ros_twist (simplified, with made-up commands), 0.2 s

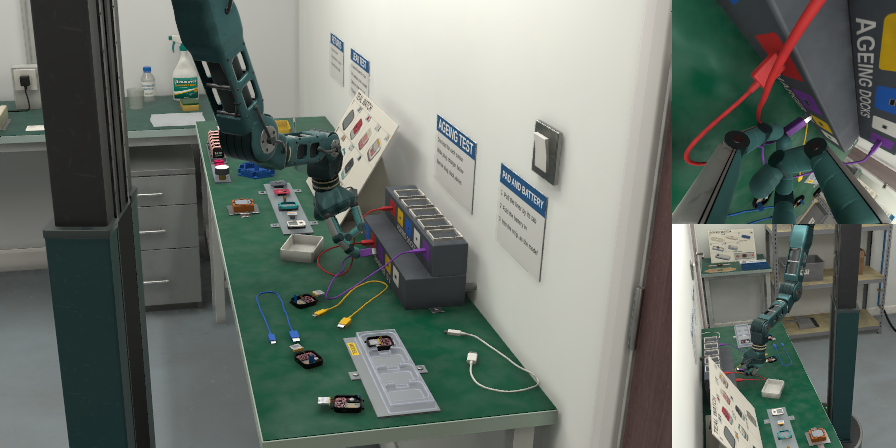R 360 295 51, 45 -37 -81, 37 -75 55, 8, tips 0 -10 152, -18 -11 99, -5 3 147. Base. Camera 294 -1477 775, 1 94 -35, 100 -1 1

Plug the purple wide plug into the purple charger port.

twist: {linear: {x: -0.013, y: -0.003, z: 0.017}, angular: {x: -0.04, y: -0.02, z: 0.13}}
gripper: {position: 0.011}
thumb: {thumb_x: 0.000, thumb_y: 0.000, thumb_z: 0.000}
index: {index_x: 0.000, index_y: 0.000, index_z: 0.000}
middle: {middle_x: 0.000, middle_y: 0.000, middle_z: 0.000}
cmd_vel: {linear: {x: 0.000, y: 0.000}, angular: {z: 0.00}}
